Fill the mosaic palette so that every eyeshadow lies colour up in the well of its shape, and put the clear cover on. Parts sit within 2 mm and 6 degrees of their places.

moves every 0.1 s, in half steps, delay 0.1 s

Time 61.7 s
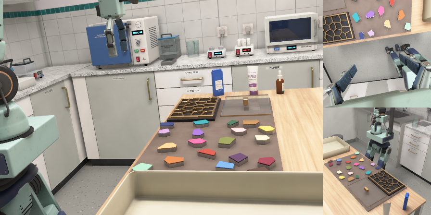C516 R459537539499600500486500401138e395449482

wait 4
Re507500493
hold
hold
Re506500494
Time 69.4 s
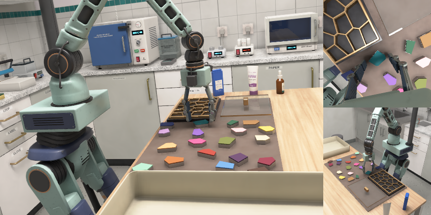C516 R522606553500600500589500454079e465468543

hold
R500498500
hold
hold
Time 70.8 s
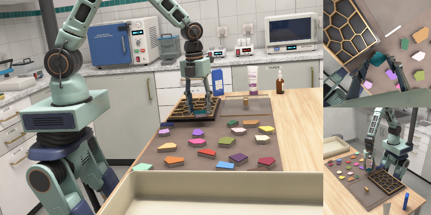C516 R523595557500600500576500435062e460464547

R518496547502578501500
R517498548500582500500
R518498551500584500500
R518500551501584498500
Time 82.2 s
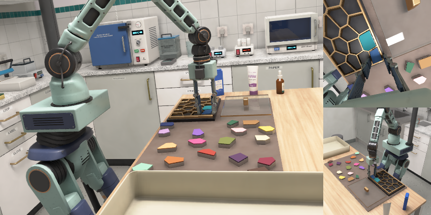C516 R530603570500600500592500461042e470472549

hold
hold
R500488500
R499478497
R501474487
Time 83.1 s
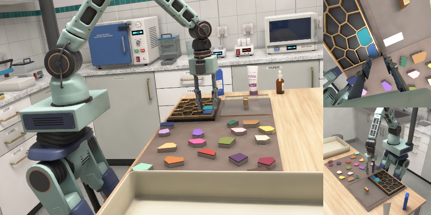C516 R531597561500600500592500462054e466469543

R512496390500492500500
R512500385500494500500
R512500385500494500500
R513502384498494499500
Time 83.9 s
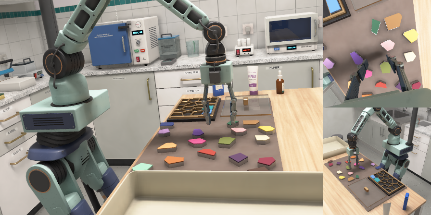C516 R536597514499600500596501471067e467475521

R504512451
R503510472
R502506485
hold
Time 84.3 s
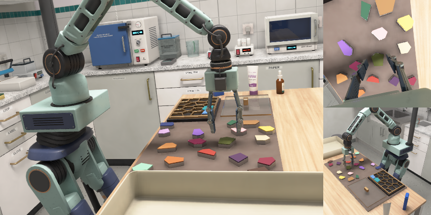C516 R537600505500600500596500472067e468478517

R500500500
R500500500500498500500
hold
R500500500
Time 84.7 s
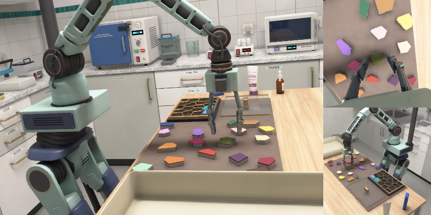C516 R538600504500600500596500473067e468478517

R500502500
R502514501
R502524501
R502526501
R500522500
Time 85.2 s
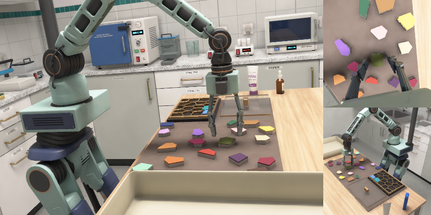C516 R538603504500600500596500473067e469480517

R500516500
R500510500500500500481
R500502500
R500498500
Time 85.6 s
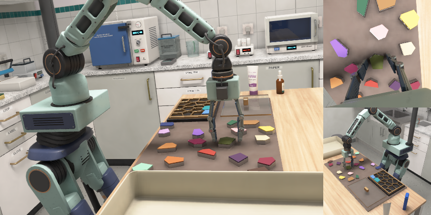C516 R538606504500600500596500473060e470481516

hold
hold
R500480500
R501462503500502500500
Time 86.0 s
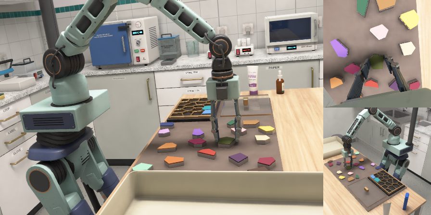C516 R538606504500600500596500473050e470480516

R499454513500510500500
R498458529500522500500
R500466557500538500500
R497478581500556500500
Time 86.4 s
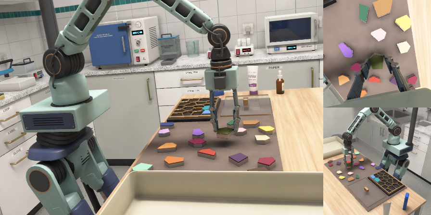C516 R538596509500600500592500461050e467474522

R496490601500570500500
R496496613500578500500
R498498618502582501500
R498500618502582501500
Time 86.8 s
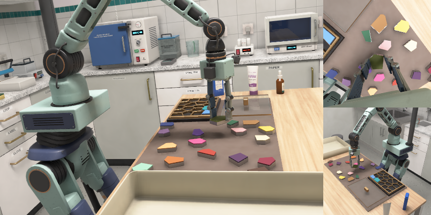C516 R537594531500600499560500420050e467470538

R497500620502584501500
R495500619502584501500
R496500617500582500500
R496500617500582500500
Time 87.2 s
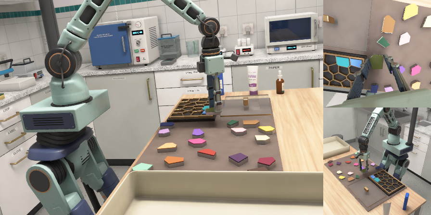C516 R536594557499600500502500400050e467470554

R497500620503584499500
R496498617503584499500
R496498617502584501500
R498500618500582500500
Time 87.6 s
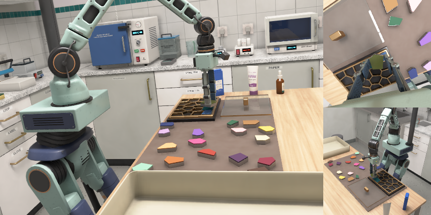C516 R535594582500600500443500418050e466472571

R497504620500584500500
R495504619501584498500
R496506606503576499500
R498508591503566499500
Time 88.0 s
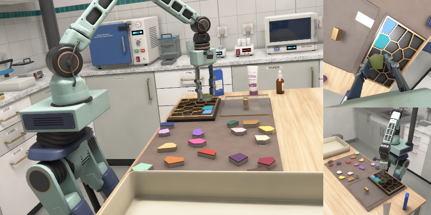C516 R534595608500600500406500466050e464478587

R499510567500550500500
R499510551500536500500
R498508529501520498500
R501506514503510499500
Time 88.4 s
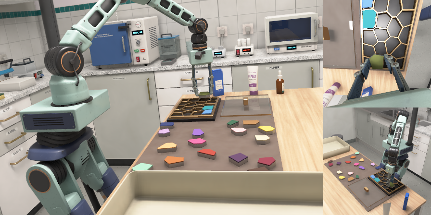C516 R534597622500600500400500499050e463483595

R500502504
R500500500500502500500
hold
hold
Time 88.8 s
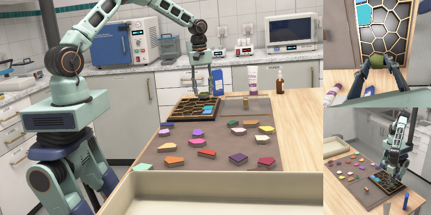C516 R534598623500600500400500502050e463483595

R500510500
R500522500
R500524500
R500518500
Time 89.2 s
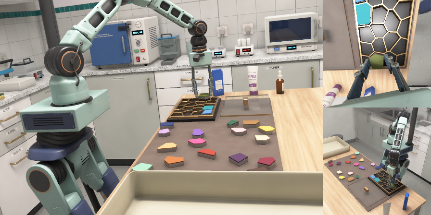C516 R534601623500600500400500502050e464484595

R502512501
R500508500500500500508
R500502500
R500498500
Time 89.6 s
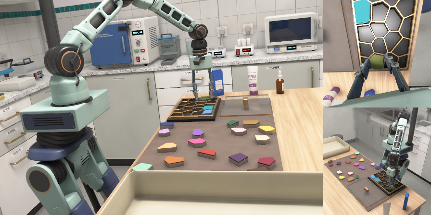C516 R534603623500600500400500502057e465485596

hold
hold
hold
R500488500
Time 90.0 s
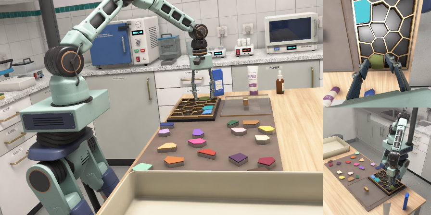C516 R534603623500600500400500502058e465485596

R499476497
R493474489
R482478475500500500511
R469484455500498500500
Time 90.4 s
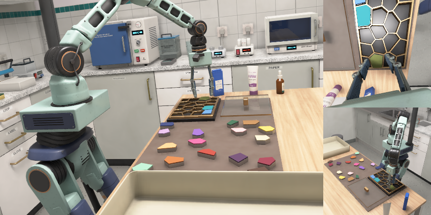C516 R532598620500600500400500502059e462481594

R457488436
R445492417500498500500
R439496408499498502500
R437498405499496502500
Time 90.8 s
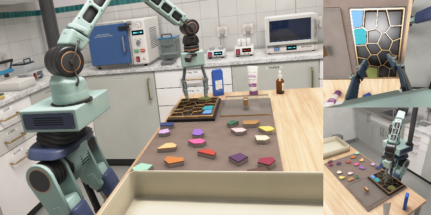C516 R521596603500600501400500501069e455470585

R435500404
R435500404499498502500
R435500404497496501500
R435502404
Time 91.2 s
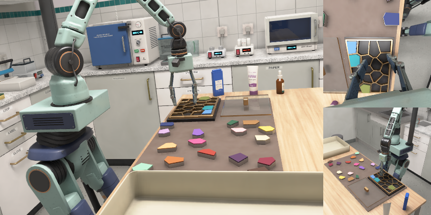C516 R507596583501600501400501498069e448461574

R437506405499498502500
R443510413499498502500
R451512427499498502500
R461514445
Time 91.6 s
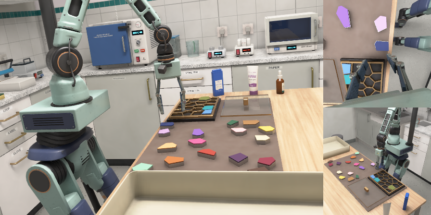C516 R495598564501600501400501496069e443456564

R473512460499498502500
R486510477
R493506489
hold
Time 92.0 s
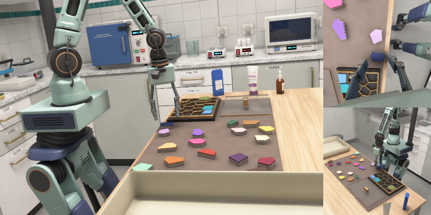C516 R491600558500600501400500495069e443456562

hold
hold
R498514499
R498526499
R498526499
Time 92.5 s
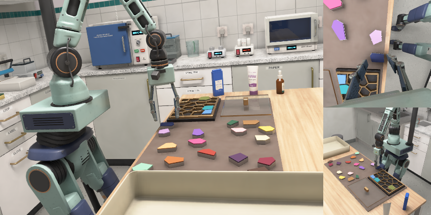C516 R490602558500600500400500495069e445457562

R500520500
R500514500
R500510500498500499480
hold
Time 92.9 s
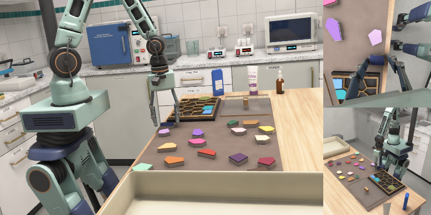C516 R490606558500600500400500495069e448458563

R500500500
hold
hold
R500498500
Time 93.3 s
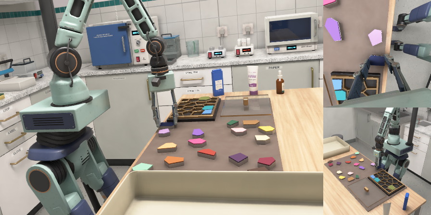C516 R490606558500600499400500495052e448458563

hold
hold
hold
R500482500
R502462501
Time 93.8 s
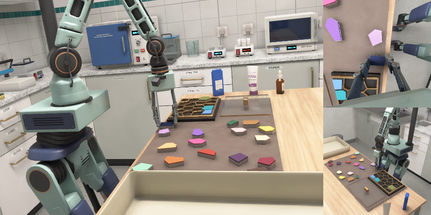C516 R490605558500600499400500495052e447458563

R507454504500490500500
R517458510500476500500
R532470520500456500500
R549480528500438500500
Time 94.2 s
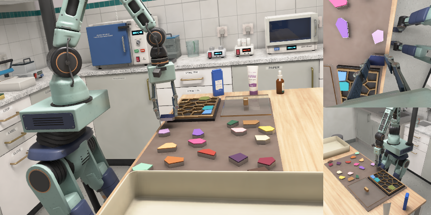C516 R493596559500600500402500482052e441455561

R560490532499424502500
R569496538500414500500
R569502540500410500500
R569504540501410498500
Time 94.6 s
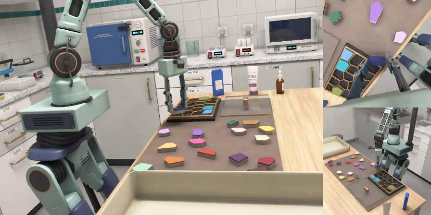C516 R506594567500600500428499431052e450459562

R562506536501418498500
R554510531501428498500
R542510523500446500500e532522506
R530510516500462500500e525518506
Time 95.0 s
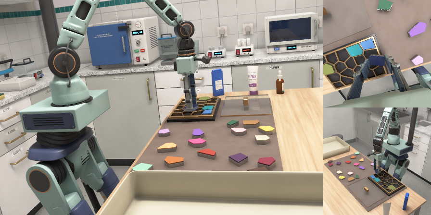C516 R519596574500600500478500403052e459464563

R517508510501478498500e513510501
R509504505501488498500
hold
R500500500
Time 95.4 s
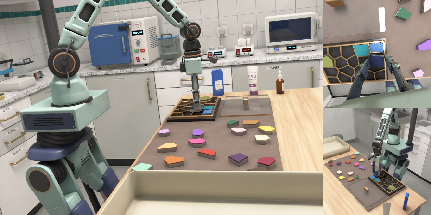C516 R522597576500600500493500400052e461466563

hold
hold
R500512500
R498522499
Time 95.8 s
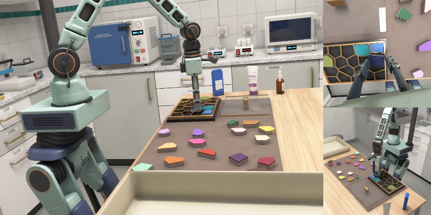C516 R522598576500600500493500400052e461466563

R498524499
R500518500
R500512500
R500506500500500500510
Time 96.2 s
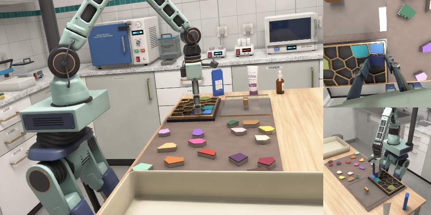C516 R522603576500600500493500400052e463468563

R500502500500500500507
R500498500
hold
hold
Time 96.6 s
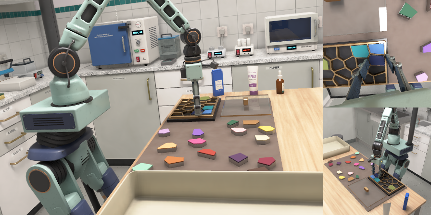C516 R522603576500600500493500400060e463468563

hold
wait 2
R500488500
R502478497
R510474487500508500500
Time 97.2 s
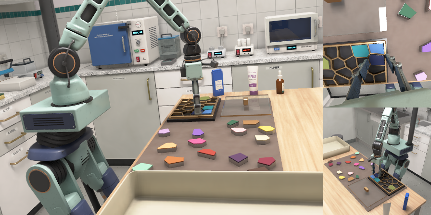C516 R522600576500600500493500400059e462467563

R520476475500518500500
R538482453500532500500
R554490435500544500500
R566498416500556500500
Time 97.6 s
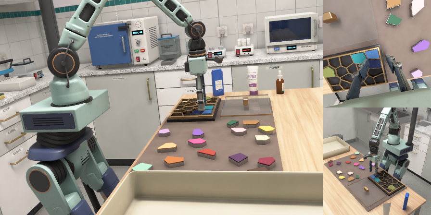C516 R530596567500600500471500404059e464468561

R572504406500564500500
R569508411500560500500
R562512423500552500500
R547514442501540498500
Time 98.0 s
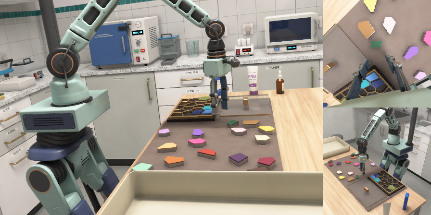C516 R544598548499600500433500426059e474476556

R532512459499528497500
R517508476498516499500
R509506489498508499500
R505504496
